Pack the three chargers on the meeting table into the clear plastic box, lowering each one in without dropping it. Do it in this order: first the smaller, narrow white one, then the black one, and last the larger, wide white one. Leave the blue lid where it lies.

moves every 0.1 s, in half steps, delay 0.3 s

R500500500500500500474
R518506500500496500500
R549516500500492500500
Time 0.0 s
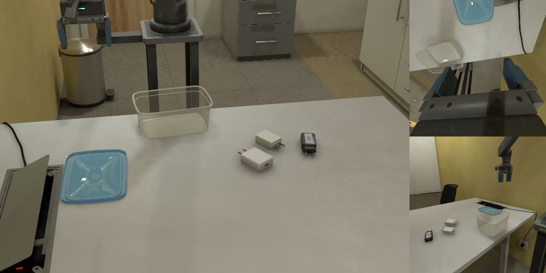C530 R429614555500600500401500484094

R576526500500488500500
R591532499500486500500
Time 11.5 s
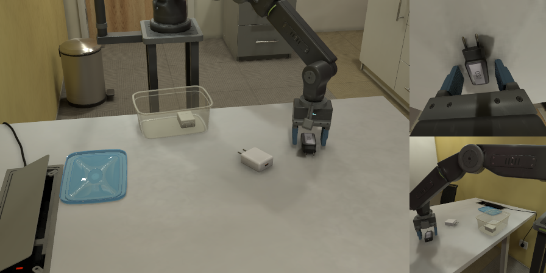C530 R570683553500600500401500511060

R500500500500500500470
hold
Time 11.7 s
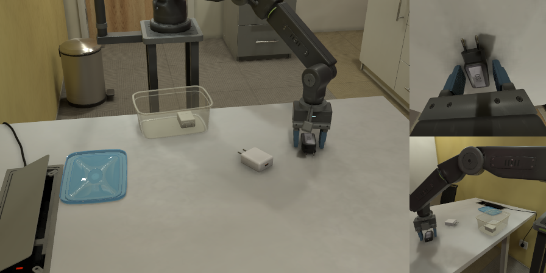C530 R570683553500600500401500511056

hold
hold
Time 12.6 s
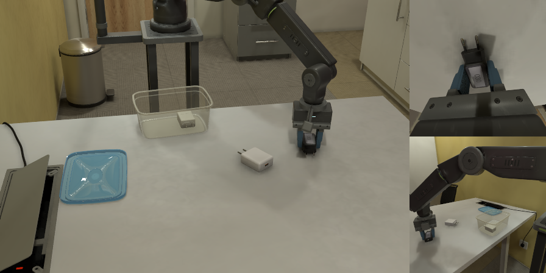C530 R570683553500600500401500511036

R445438523500490500500
R425440529500490500500
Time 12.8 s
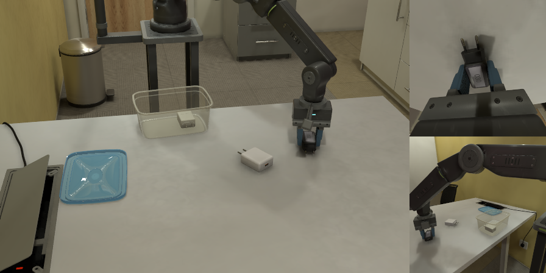C530 R569679553500600500401500510036

R416450533500490500500
R412458538501488502500
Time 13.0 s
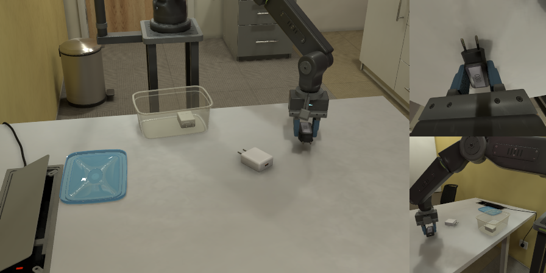C530 R563672555500600500400500506036

R409462537501488502500
R407466538501490502500
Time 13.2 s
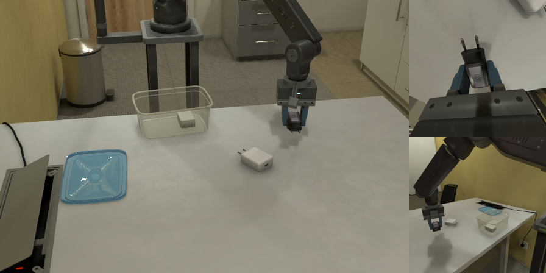C530 R555666559501600499400501503036

R407470538500490500500
R408474540500488500500
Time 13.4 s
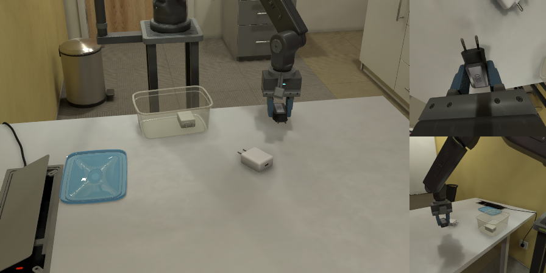C530 R545662563500600499400500498036

R405476539501488502500
R405478539501490502500
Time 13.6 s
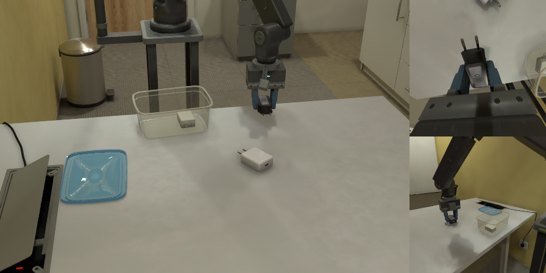C530 R535659567500600499400500494036

R405482539503490501500
R405486539501490502500
